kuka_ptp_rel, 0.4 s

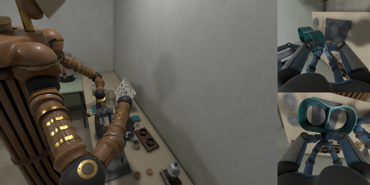R joints 78 82 -104 139 74 -87 6, 442 -324 262, 0 0 -100, 57 82 0, 23, tips 0 -21 179, 22 -1 178, 0 22 178, -20 0 179. L joints 37 54 -112 131 38 -53 60, 370 -203 228, 4 -74 -67, -73 43 -53, 13, tips 0 16 179, 16 0 179, 0 -16 179, -16 0 179. Torso joints 428. Base. Camera 238 -868 948, 40 77 -50, 91 -40 10

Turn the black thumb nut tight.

R: PTP_REL {A1 1.08, A2 -5.45, A3 2.45, A4 -0.18, A5 -1.49, A6 -5.84, A7 41.55}
R: GRIP(8.0)
R: SET_index({index_x -0.3, index_y 1.7, index_z 0.1})
R: SET_middle({middle_x -0.2, middle_y 1.1, middle_z 0.4})
L: GRIP(12.9)
